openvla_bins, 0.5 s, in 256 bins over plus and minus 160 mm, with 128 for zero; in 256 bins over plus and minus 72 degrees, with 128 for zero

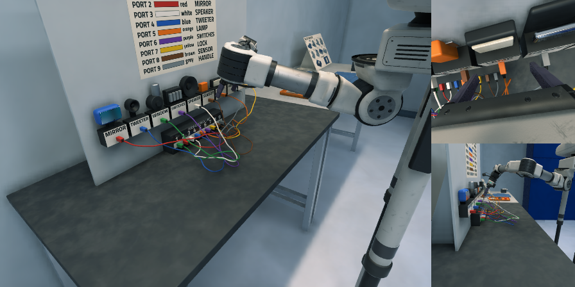R 48 -235 1136, -33 65 68, 62 -39 68, 110. Base. Camera 497, -4 -88 -47

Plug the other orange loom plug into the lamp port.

165 117 63 128 128 128 255 128 128 128
